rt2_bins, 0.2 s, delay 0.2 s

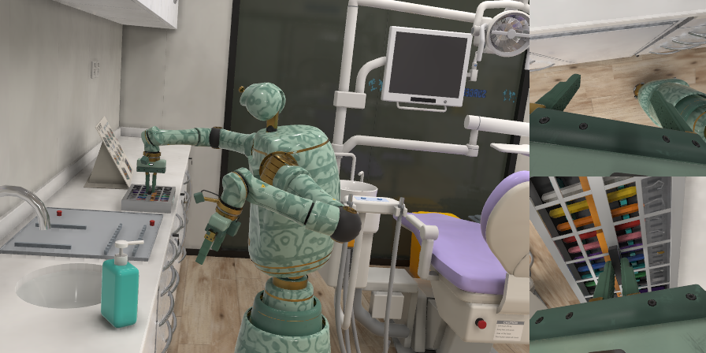R 538 -357 56, -1 -1 -100, 100 0 -1, 12. L 304 444 82, 32 -12 -94, -34 -94 0, 110. Base. Camera 333 1950 600, -10 -98 -19, -99 9 9

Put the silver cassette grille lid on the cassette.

0 128 128 128 128 128 128 193 128 128 128 128 128 128 0 128 128 128
